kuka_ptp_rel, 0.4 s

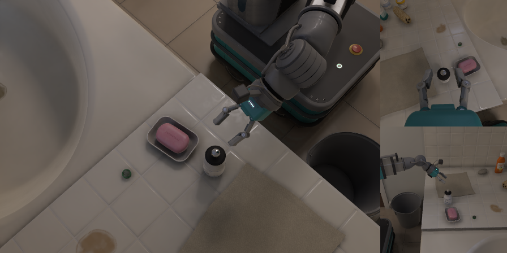R joints 71 40 31 -34 -48 -135, 195 -671 211, -17 -77 -62, -98 22 0, 43. Torso joints 353. Camera 356 -908 919, -29 25 -92, 70 71 -2

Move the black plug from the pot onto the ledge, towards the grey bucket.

PTP_REL {A1 0.01, A2 0.0, A3 -0.1, A4 -0.17, A5 0.13, A6 0.11}
SET_torso({t1 -40.2})
